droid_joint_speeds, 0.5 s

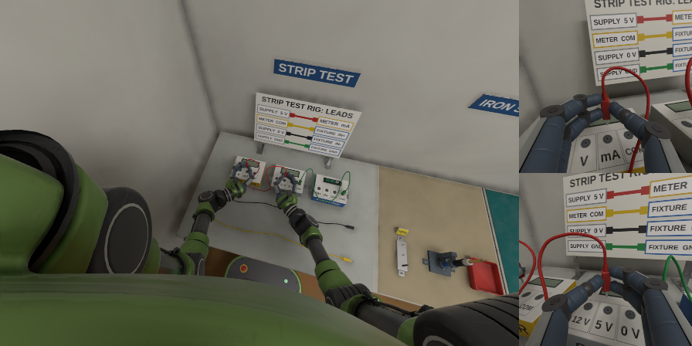R joints -24 -3 58 131 -42 -53, 534 15 112, 97 24 -4, 25 -97 6, 6, tips 0 -11 144, 12 13 146, -12 12 146. L joints 16 -8 66 97 -63 -39, 536 197 113, 99 -12 -5, -13 -97 -18, 6, tips 0 12 144, 12 -13 144, -12 -9 146. Torso joints 737. Base. Camera 94 17 973, 44 12 -89, 26 -97 0

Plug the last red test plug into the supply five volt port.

[0.00, -0.03, 0.08, -0.04, 0.03, 0.06, 1.00, 0.000, 0.000, 0.000, 0.000, 0.000, 0.000, 0.000, 0.000, 0.000, 0.00, -0.02, 0.07, -0.02, 0.01, 0.05, 1.00, 0.000, 0.000, 0.000, 0.000, 0.000, 0.000, 0.000, 0.000, 0.000, -0.022, 0.000, 0.000, 0.000]
